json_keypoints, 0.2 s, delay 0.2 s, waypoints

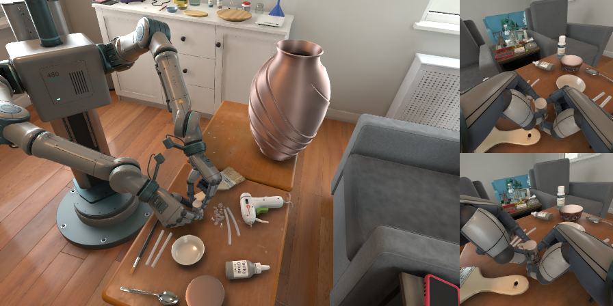R 756 123 18, 13 72 -68, 98 -17 1, 9, tips 15 26 121, 15 66 123, 7 32 71, -8 28 65, -17 31 57. L 754 133 55, 20 -46 -87, -92 -39 0, 5, tips 15 -29 121, 16 -66 122, 7 -32 73, -8 -28 66, -17 -31 58. Camera 1169 -124 661, -57 49 -65, 62 78 5
{"right": {"points": [740.6, 37.0, 100.3, 742.4, 125.6, 18.2, 770.5, 120.7, 18.5], "thumb": [14.9, 25.8, 121.3], "index": [15.2, 66.4, 122.6], "middle": [6.9, 32.4, 70.8], "ring": [-8.0, 28.3, 65.1], "little": [-16.9, 31.0, 56.7]}, "left": {"points": [730.6, 187.3, 159.1, 742.6, 127.6, 55.0, 766.0, 137.6, 55.0], "thumb": [15.1, -28.6, 121.4], "index": [15.6, -66.1, 122.5], "middle": [6.8, -31.9, 73.1], "ring": [-7.9, -28.4, 66.1], "little": [-16.9, -30.8, 58.0]}}

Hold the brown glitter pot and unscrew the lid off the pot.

{"right": {"points": [740.4, 36.9, 100.4, 746.4, 124.8, 18.3, 766.3, 121.3, 18.5], "thumb": [17.9, 50.8, 111.3], "index": [20.2, 38.4, 113.6], "middle": [6.8, 32.1, 70.9], "ring": [-8.1, 29.4, 63.5], "little": [-15.8, 30.9, 57.6]}, "left": {"points": [722.2, 182.8, 159.3, 745.5, 128.0, 54.6, 762.4, 138.9, 54.6], "thumb": [18.1, -50.6, 113.4], "index": [18.6, -44.1, 116.5], "middle": [6.8, -32.9, 75.1], "ring": [-8.8, -29.0, 66.5], "little": [-16.4, -31.2, 61.8]}}
